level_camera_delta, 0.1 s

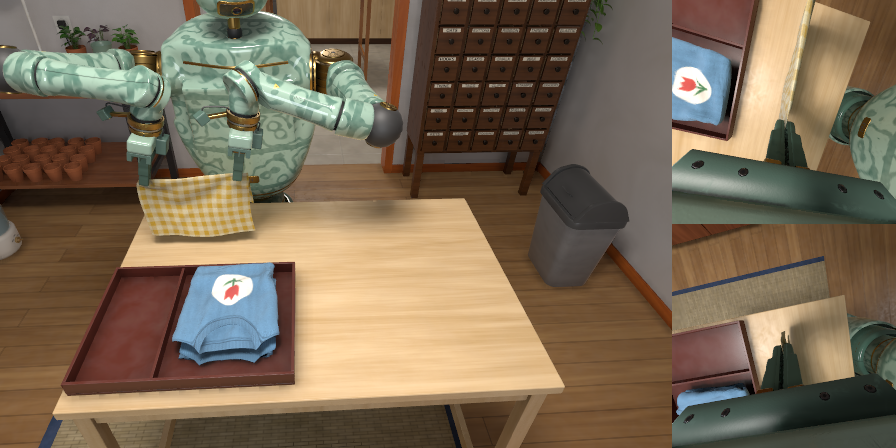R -416 528 860, -24 97 -1, -9 -1 100, 2. L -213 524 880, -19 98 -2, -11 0 99, 2. Base. Camera 1479, 1 60 80, 100 -2 0

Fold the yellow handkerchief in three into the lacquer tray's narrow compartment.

R500497495501498501502 L500497498500499500498 B500500500
